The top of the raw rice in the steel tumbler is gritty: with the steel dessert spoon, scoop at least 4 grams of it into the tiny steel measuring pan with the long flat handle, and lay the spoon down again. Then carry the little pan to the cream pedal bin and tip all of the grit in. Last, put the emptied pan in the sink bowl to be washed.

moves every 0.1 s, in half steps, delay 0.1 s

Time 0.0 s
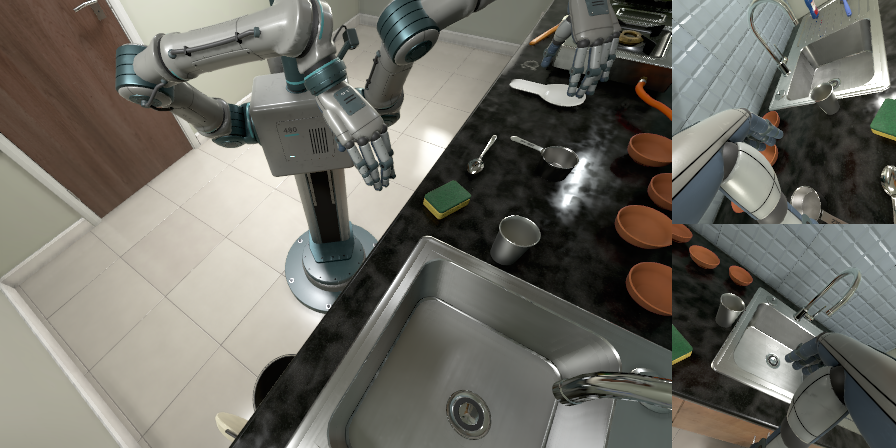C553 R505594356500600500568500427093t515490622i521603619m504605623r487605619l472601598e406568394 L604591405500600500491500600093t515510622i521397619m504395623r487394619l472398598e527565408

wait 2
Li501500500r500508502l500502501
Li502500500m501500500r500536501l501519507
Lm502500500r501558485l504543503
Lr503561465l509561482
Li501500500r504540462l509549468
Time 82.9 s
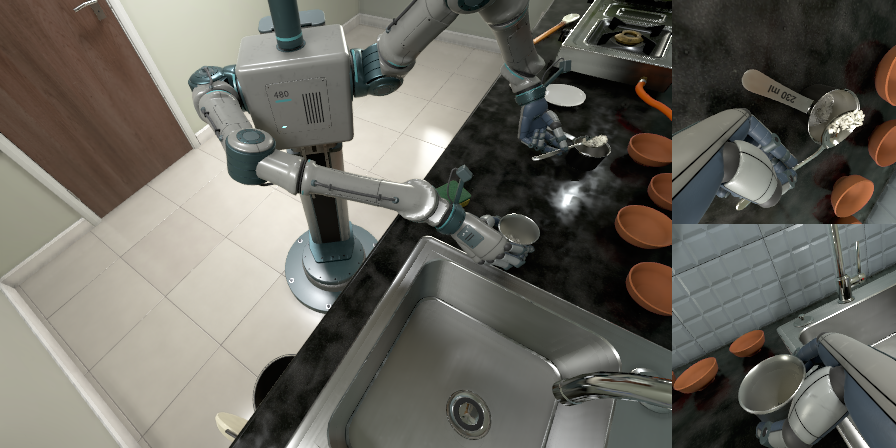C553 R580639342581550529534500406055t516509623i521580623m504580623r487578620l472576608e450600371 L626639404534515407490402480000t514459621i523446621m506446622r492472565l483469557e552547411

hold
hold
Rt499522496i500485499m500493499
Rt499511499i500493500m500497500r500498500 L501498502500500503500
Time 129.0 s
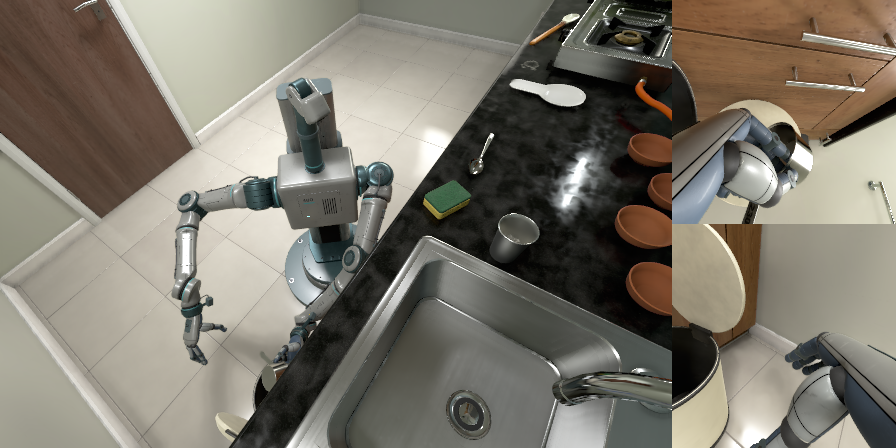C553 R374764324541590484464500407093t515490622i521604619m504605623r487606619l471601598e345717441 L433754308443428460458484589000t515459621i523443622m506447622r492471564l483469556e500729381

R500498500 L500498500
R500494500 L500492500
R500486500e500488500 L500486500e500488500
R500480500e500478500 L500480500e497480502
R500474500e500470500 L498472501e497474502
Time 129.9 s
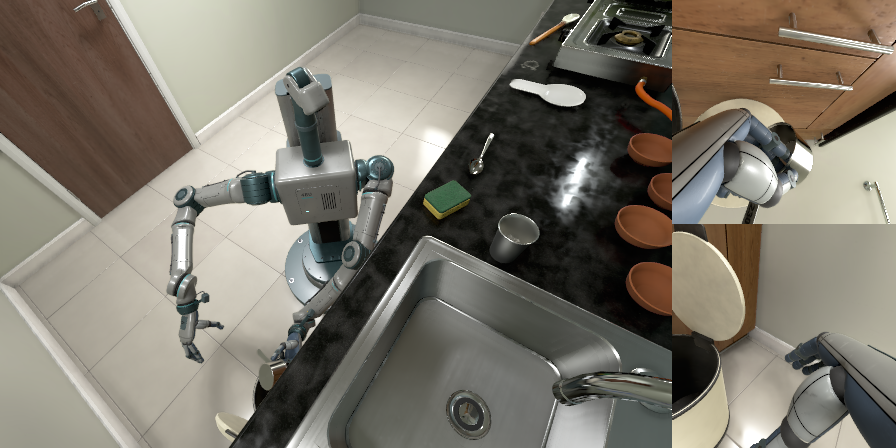C553 R374755324541590484464500407093t515490622i521604619m504605623r487606619l471601598e345709441 L433746308443428460458484589000t515459621i523443622m506447622r492471564l483469556e500720380

R500446500e500456500 L500446500e505446494
R500452500e500458500 L500450500e502452496
R500456500e500458500 L500456500e500458500
R500458500e500458500 L500460500e498460501
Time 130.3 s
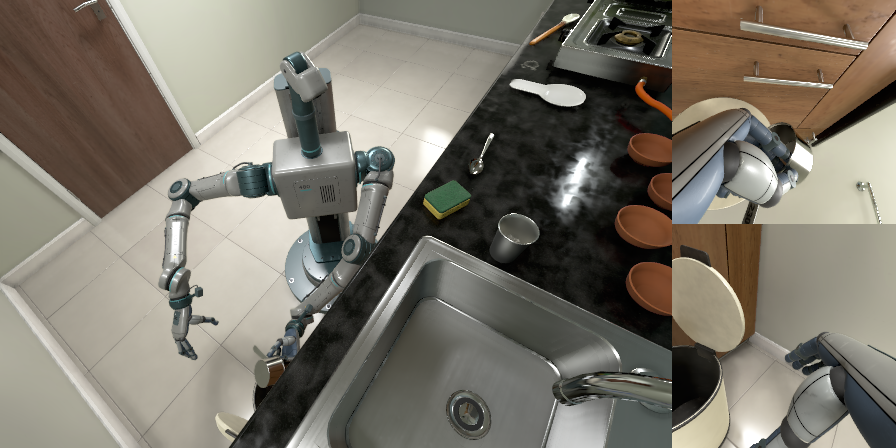C553 R374744324541590484464500407093t515490622i521604619m504605623r487606619l471601598e345700441 L433734308443428460458484589000t515459621i523443622m506447622r492471564l483469556e500709380

R500458500e500458500 L500460500e498460501
R500458500e500458500 L500458500e500458500
R500458500e500458500 L500456500e500456500
R500456500e500456500 L500456500e500456500
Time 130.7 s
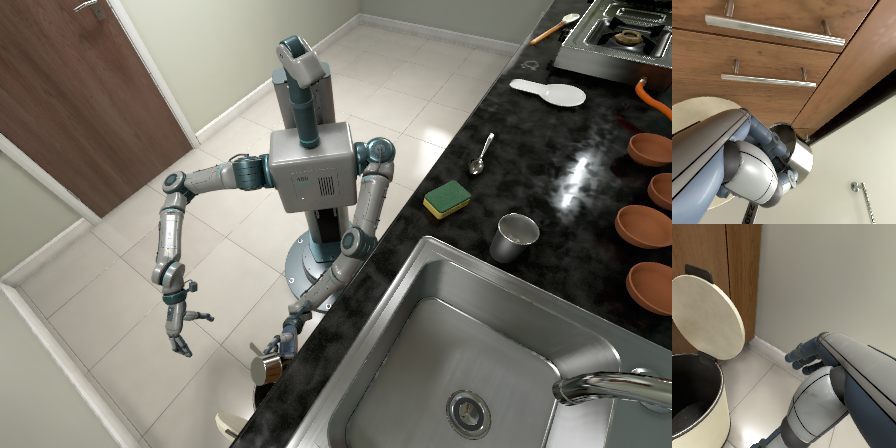C553 R374735324541590484464500407093t515490622i521604619m504605623r487606619l471601598e345691441 L433726308443428460458484589000t515459621i523443622m506447622r492471564l483469556e500700380

R500460500e500458500 L500458500e498460501
R500460500e500458500 L500458500e498460501
R500456500e500456500 L500456500e500456500
R500452500e500454500 L500454500e500454497
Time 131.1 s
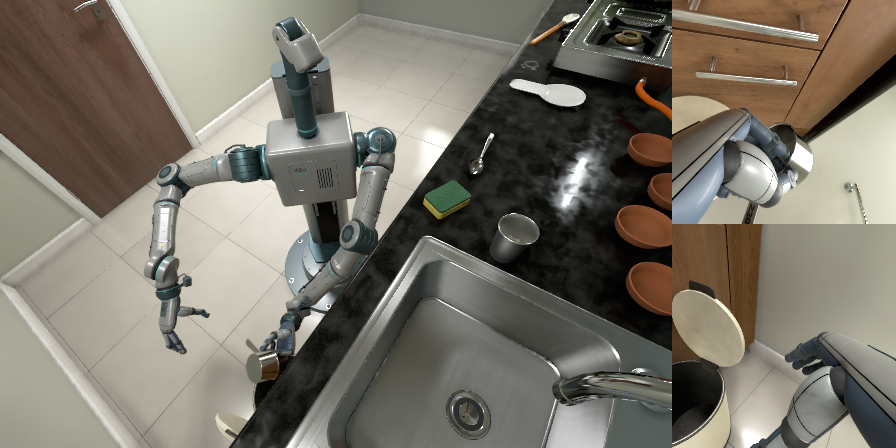C553 R374727324541590484464500407093t515490622i521604619m504605623r487606619l471601598e345681441 L433717308443428460458484589000t515459621i523443622m506447622r492471564l483469556e500691380

R501460502e500458500 L500460500e500460500
R500460500e500460500 L500458500e500460500
R500460500e500460500 L500458500e498460501
R500456500e500458500 L500456500e500456500
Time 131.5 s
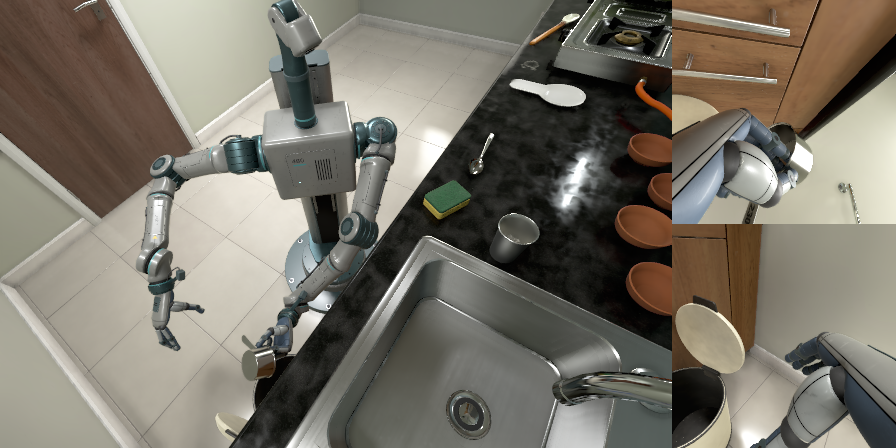C553 R374716324541590484464500407093t515490622i521604619m504605623r487606619l471601598e345672441 L433707308443428460458484589000t515459621i523443622m506447622r492471564l483469556e500682380

R500456500e500456500 L500458500e500458500
R500460500e500458500 L500460500e498460501
R500458500e500458500 L500458500e500458500
R500458500e500458500 L498458501e500458500
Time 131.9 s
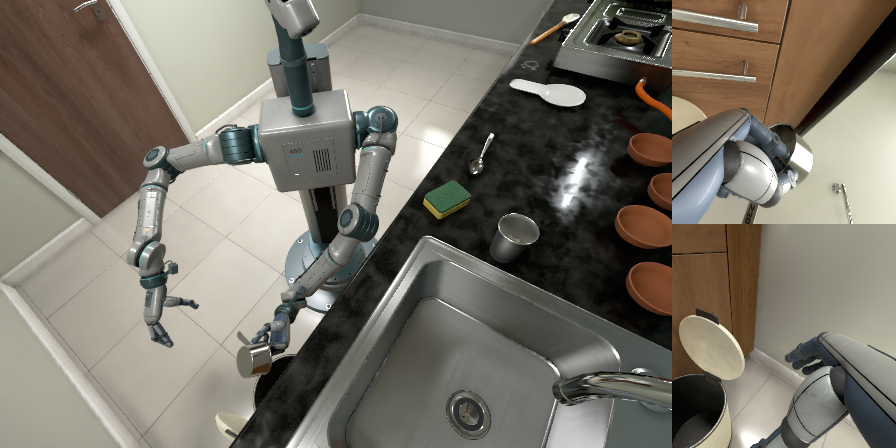C553 R374707324541590484464500407093t515490622i521604619m504605623r487606619l471601598e345663441 L433697308443428460458484589000t515459621i523443622m506447622r492471564l483469556e500672380

R500460500e500458500 L500460500t501476488i499508497m498514492e498460501
R500460500e500460500 L500460500e500460500
R500460500e500460500 L500458500m498515491e500460500
R501458502e500458500 L500456500m496517490e500458500
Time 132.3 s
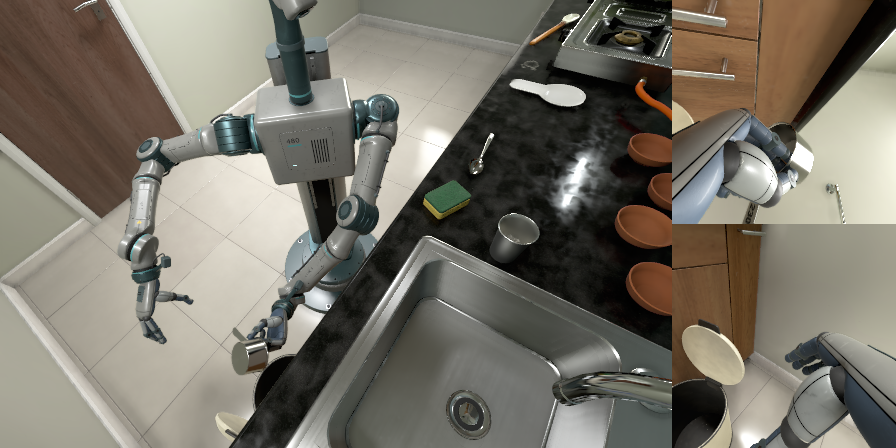C553 R374698324541590484464500407093t515490622i521604619m504605623r487606619l471601598e345654441 L433689308443428460458484589000t516459621i524443622m508447622r492471564l483469556e500663380

R500458500e500458500 L500458500e500458500
R500462500e499460498 L500462500m498515492e498462501
R500462500e500462500 L500462500e498462501
R500458500e500460500 L500458500e500458500
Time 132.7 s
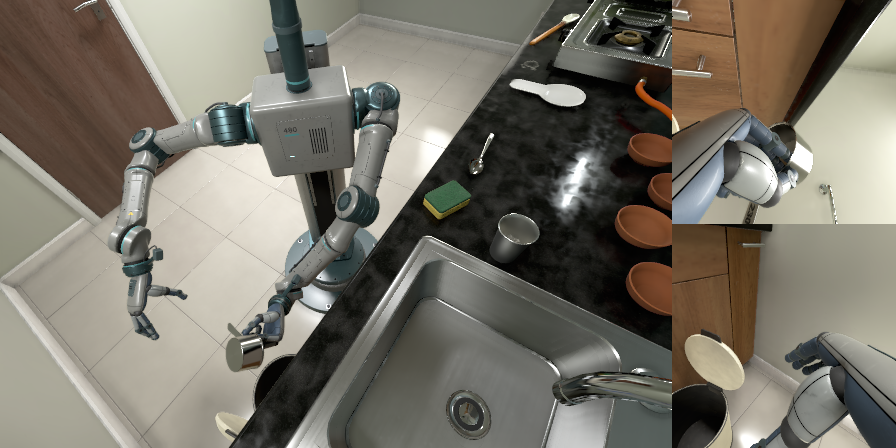C553 R374689324541590484464500407093t515490622i521604619m504605623r487606619l471601598e345645441 L433680308443428460458484589000t515459621i524443622m507447622r492471564l483469556e500655380

R500458500e500458500 L500458500m497516490e500458500
R500460500e500458500 L500458500e500460500
R500458500e500458500 L500458500e500458500
R500456500e500458500 L500458500e500458500
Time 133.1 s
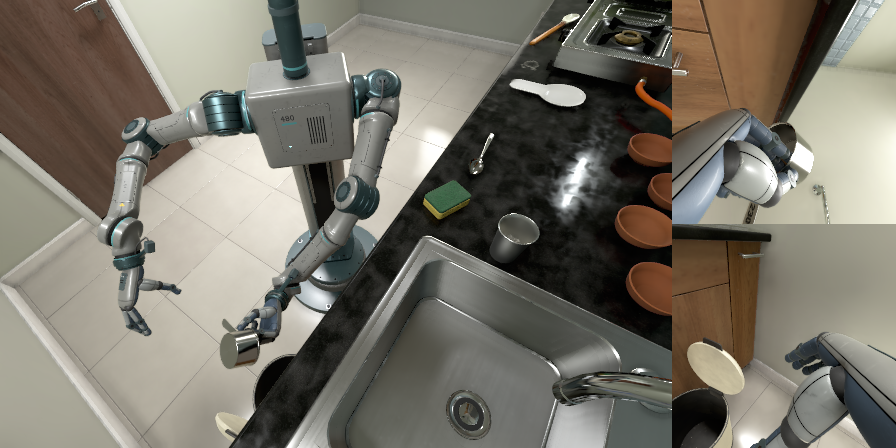C553 R374680324541590484464500407093t515490622i521604619m504605623r487606619l471601598e345636441 L433671308443428460458484589000t516459621i524443622m507447622r492471564l483469556e500646380

R500458500e500458500 L500458500t502476488m498515492e498460501
R500460500e500458500 L500458500e498460501
R500462500e500458500 L500460500e498460501
R500466500e500460500 L500466500e495466504
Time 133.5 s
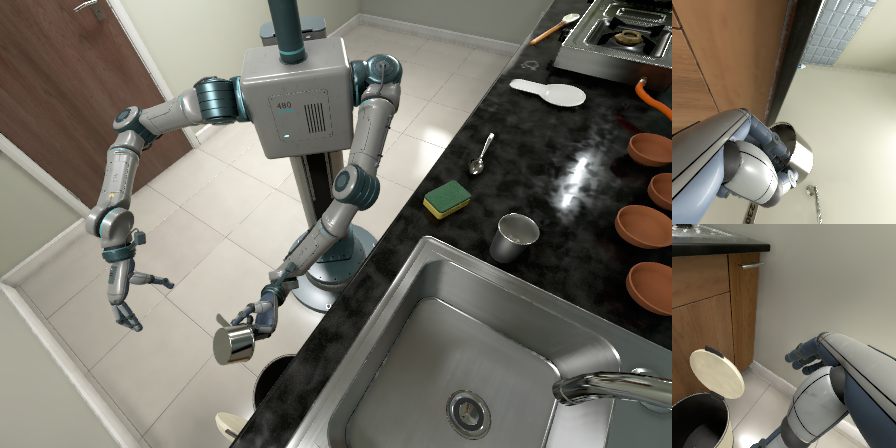C553 R374671324541590484464500407093t515490622i521604619m504605623r487606619l471601598e345626441 L433661308443428460458484589000t516459621i524443622m506447622r492471564l483469556e500636380

R500472500e500464500 L500472500e495472506
R500478500e500472500 L500478500e498478504
R500486500e500484500 L500486500e500486500
R500492500 L500492500
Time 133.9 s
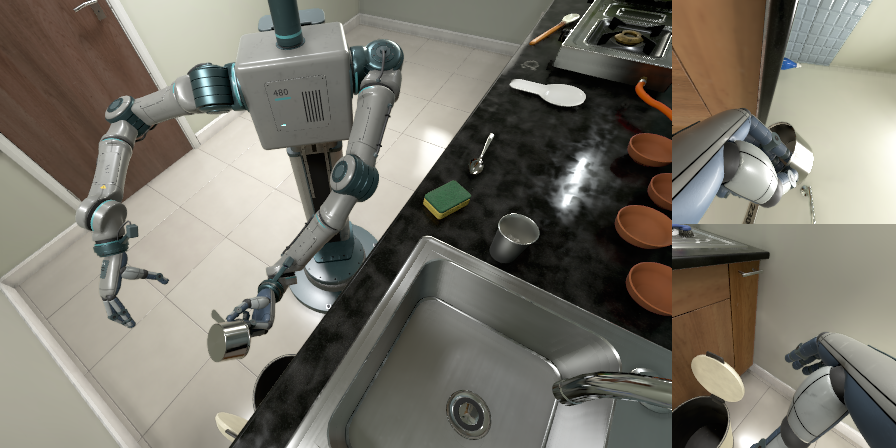C553 R374665324541590484464500407093t515490622i521604619m504605623r487606619l471601598e345619441 L433655308443428460458484589000t516459621i524443622m506447623r492471564l483469556e500630381

hold
L500498500
hold
hold
hold
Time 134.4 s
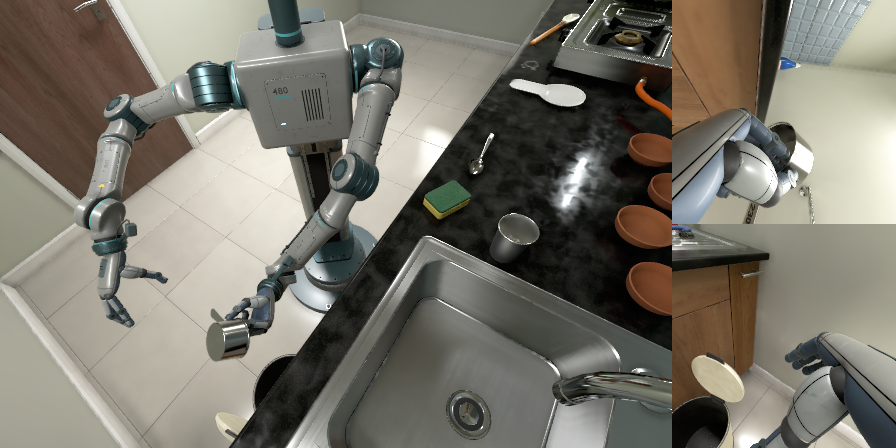C553 R374664324541590484464500407093t515490622i521604619m504605623r487606619l471601598e345618441 L433655308443428460458484589000t516459621i524443622m506447623r492471564l483469556e500629381

L503494500503500498500
L506490498505498494500
L511484495509498491500
L515480494512498489500
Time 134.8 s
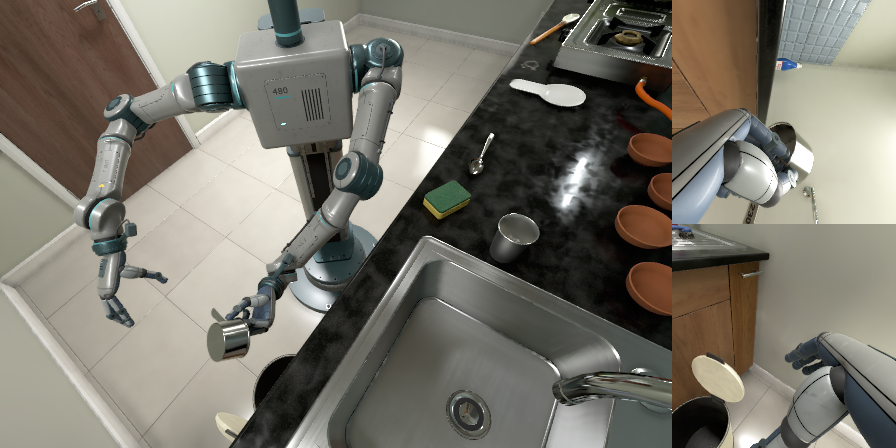C553 R374664324541590484464500407093t515490622i521604619m504605623r487606619l471601598e345618441 L434653307441431457456482588000t516459621i524443622m506447623r492471564l483469556e502627379

L521470492517496485500
L524464492522496482500
L527458490525496480500
L530452491526494478500
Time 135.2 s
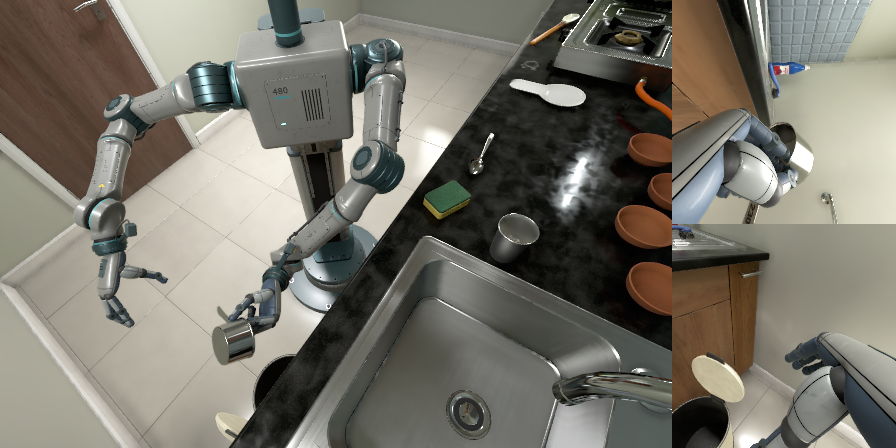C553 R374664324541590484464500407093t515490622i521604619m504605623r487606619l471601598e345618441 L438647305435446447452475584000t516459621i524443622m506447623r492471564l483469556e512615373

L530452491528494477500
L531452488528494474500
L529452486528496474500
L529452486528496477500
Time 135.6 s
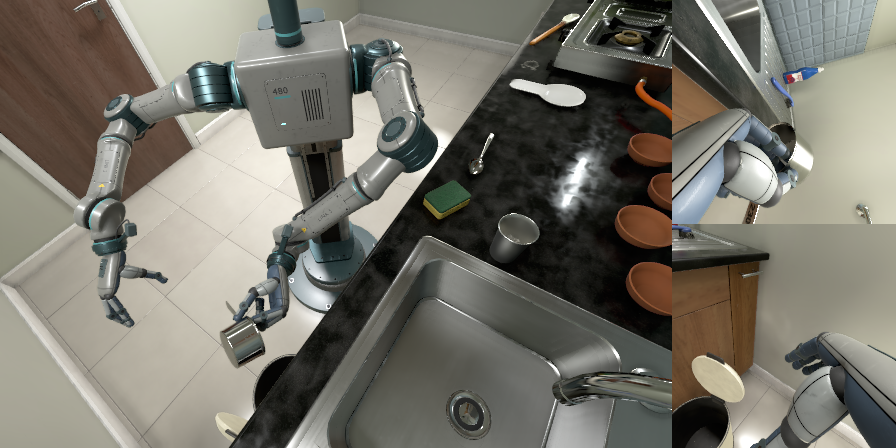C553 R374664324541590484464500407093t515490622i521604619m504605623r487606619l471601598e345618441 L445638303430470435443467575000t516459621i524443622m506447623r492471564l483469556e526599372

L531450488528494477500
L531452488528494477500
L529452486530494476500
L529452486530494476500
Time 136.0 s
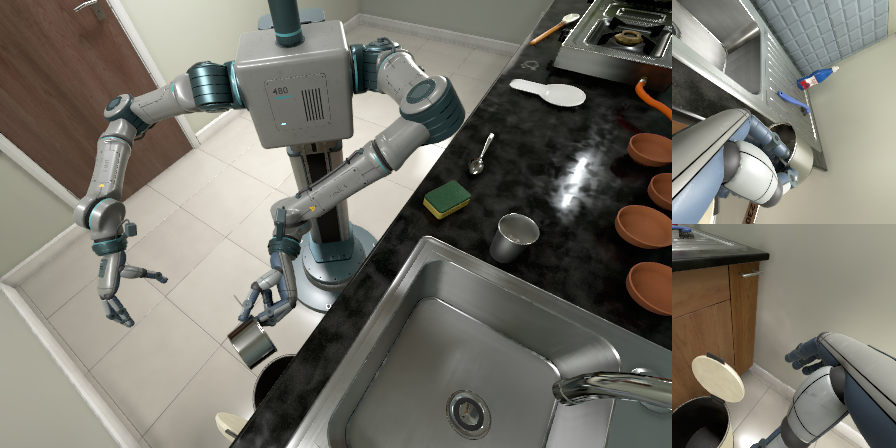C553 R374664324541590484464500407093t515490622i521604619m504605623r487606619l471601598e345618441 L451629300430497429434463566000t516459621i524443622m506447623r492471564l483469556e536584375

L529452486530494476500
L532454487530494476500
L538460487530494476500
L547470486530494476500
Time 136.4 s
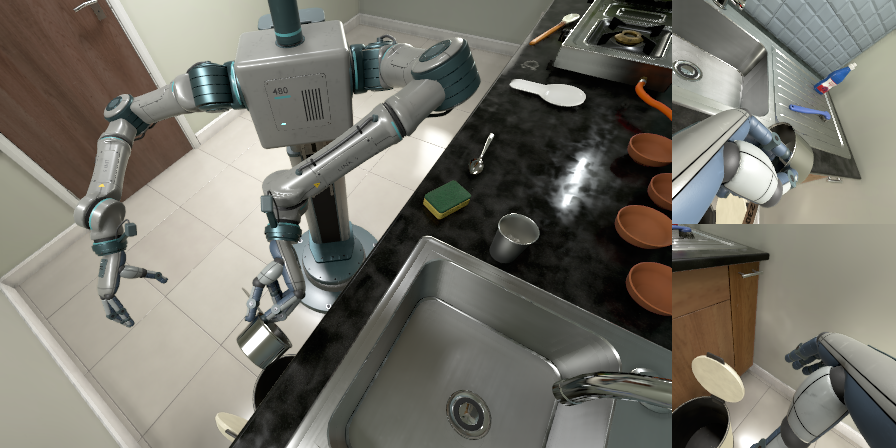C553 R374664324541590484464500407093t515490622i521604619m504605623r487606619l471601598e345618441 L458620297435525428425462555000t516459621i524443622m506447623r492471564l483469556e540572380

L556478489531494475500
L565488490530494476500
L574500493530496476500
L584508493530496476500
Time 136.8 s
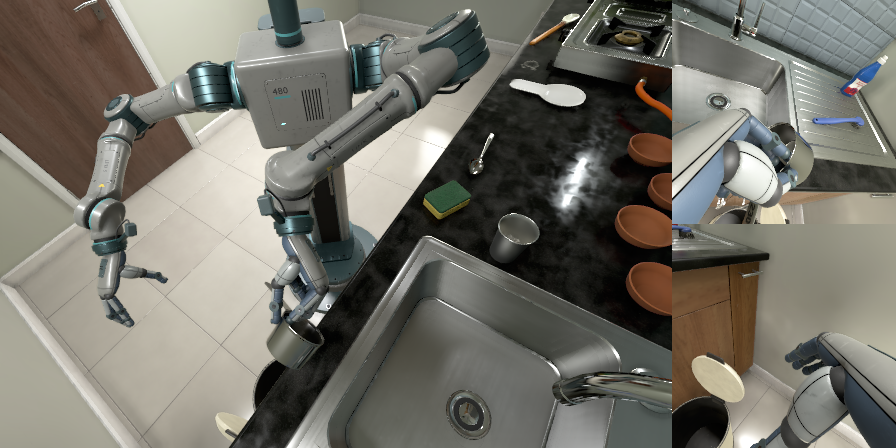C553 R374664324541590484464500407093t515490622i521604619m504605623r487606619l471601598e345618441 L471617295445551434417466544000t516459621i524443622m506447623r492471564l483469556e543564385

L590514494530494476500
L594518494528494474500e517498510
L597522494528494474500
L599524493530494476500
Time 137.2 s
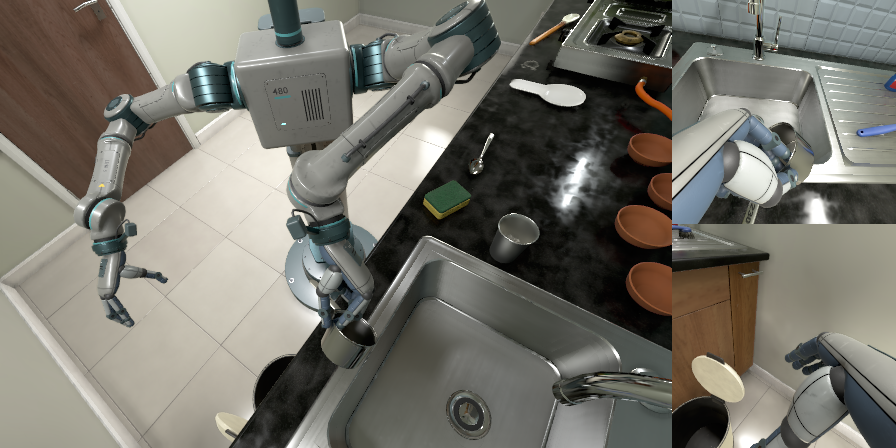C553 R374664324541590484464500407093t515490622i521604619m504605623r487606619l471601598e345618441 L488620294456570444411472535000t516459621i524443622m506447623r492471564l483469556e547562389

L594520494530496476500
L596520492528496474500
L596522492528494474500
L594522494528494474500
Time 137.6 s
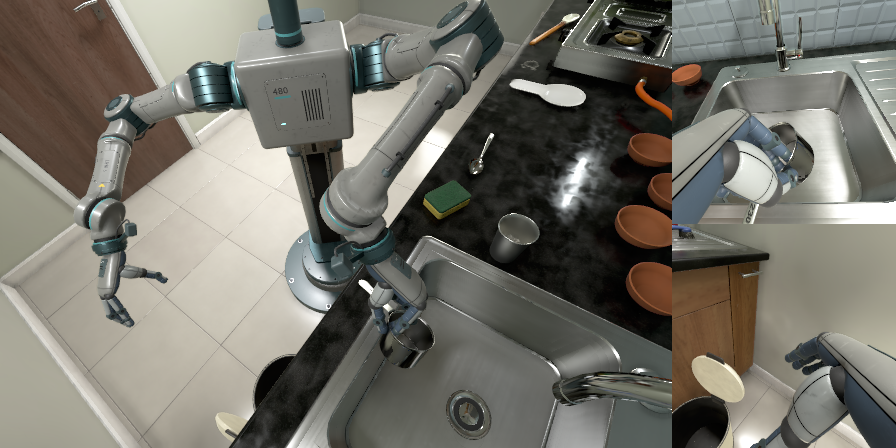C553 R374664324541590484464500407093t515490622i521604619m504605623r487606619l471601598e345618441 L510626293472588461405482526000t516459621i524443622m506447623r492471564l483469556e548562389

L594522494528494474500
L594522494530494476500
L593526492530496476500
L589528493527496476500
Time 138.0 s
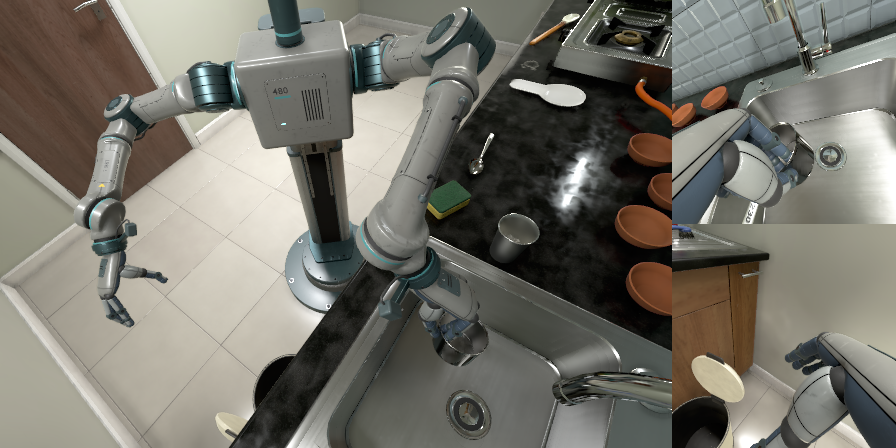C553 R374664324541590484464500407093t515490622i521604619m504605623r487606619l471601598e345618441 L534632292492598483402496519000t516459621i524443622m506447623r492471564l483469556e544564386

L583534492524496478500
L571542493519498482500
L559554492515500484500
L549562492512502489500
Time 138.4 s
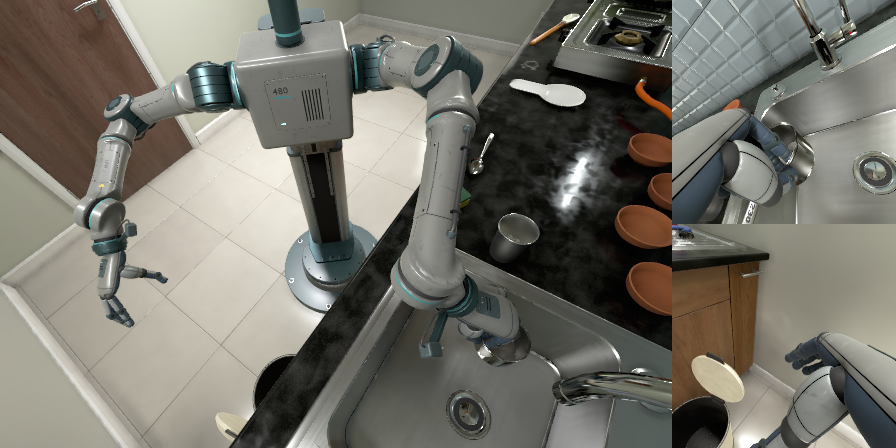C553 R374664324541590484464500407093t515490622i521604619m504605623r487606619l471601598e345618441 L550639292506600498402506517000t516459621i524443622m506447623r492471564l483469556e540572381

L537572493507504493500
L525578494504504495500
L515582494502504496500
L508578494499504498500
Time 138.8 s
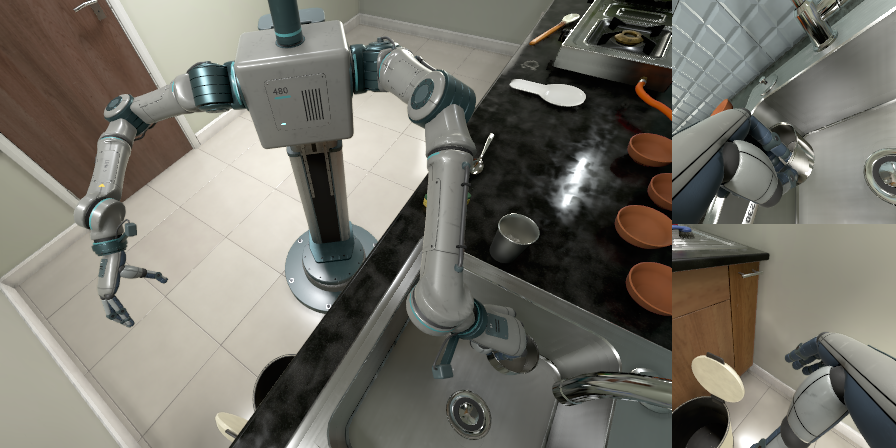C553 R374664324541590484464500407093t515490622i521604619m504605623r487606619l471601598e345618441 L559657290512599505403511520000t516459621i524443622m506447623r492471564l483469556e539583376

L506576495500504500500
L506570498
L503562500500502500500
L502550499
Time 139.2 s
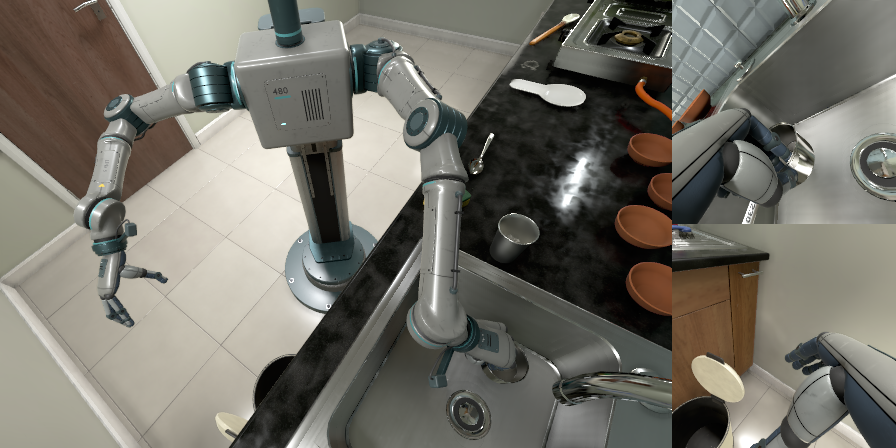C553 R374664324541590484464500407093t515490622i521604619m504605623r487606619l471601598e345618441 L561673290512599506403511522000t516459621i524443622m506447623r492471564l483469556e538594374

L500542497
L499532498
L500522500
L500514500
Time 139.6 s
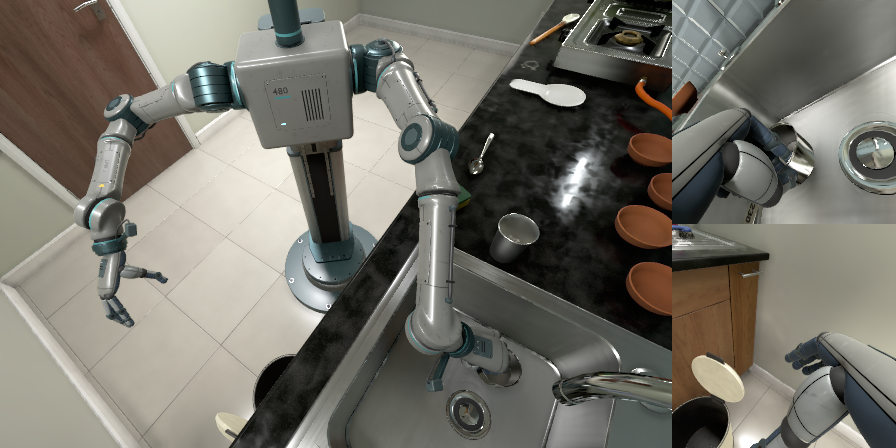C553 R374664324541590484464500407093t515490622i521604619m504605623r487606619l471601598e345618441 L561681289512599505403511523000t516459621i524443622m506447623r492471564l483469556e536601373

Li499507498m499516490
hold
hold
L500502500m500514492
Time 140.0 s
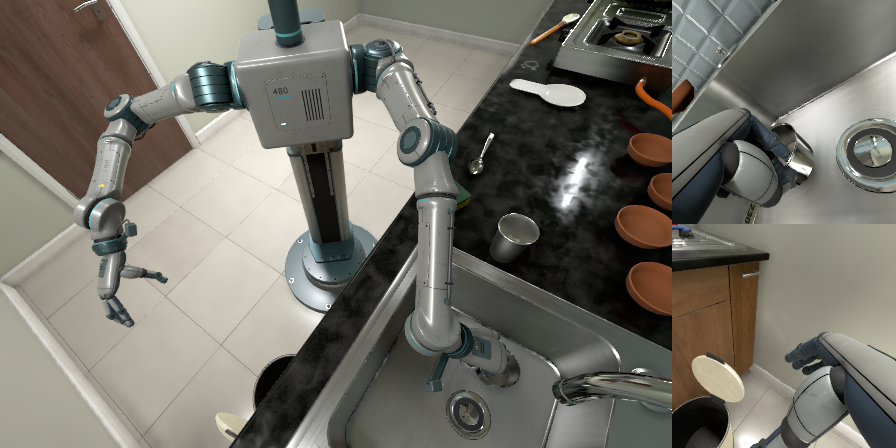C553 R374664324541590484464500407093t515490622i521604619m504605623r487606619l471601598e345618441 L561683289512599505403511523000t515459621i524443622m505447622r492471564l483469556e535603373

L500508500499502498500
L498512501
L500512503
L500510500
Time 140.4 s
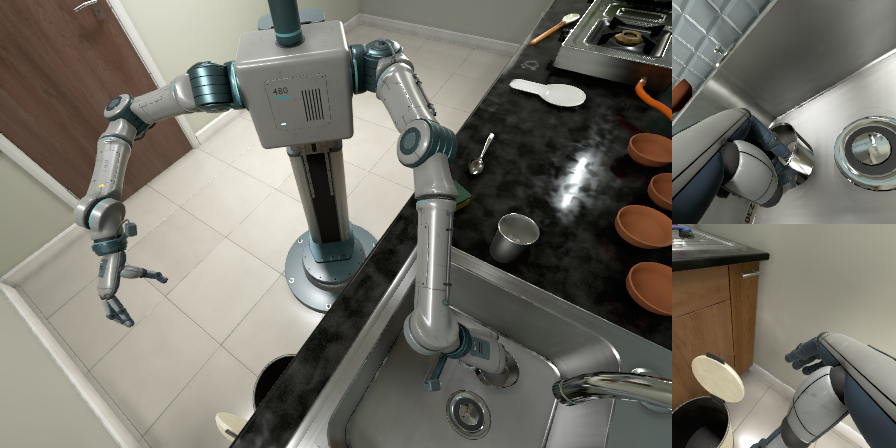C553 R374664324541590484464500407093t515490622i521604619m504605623r487606619l471601598e345618441 L561684289513599505403512523000t515459621i524443622m505447623r492471564l483469556e535604373

L499510498
L499510498
L500512500
L500512500
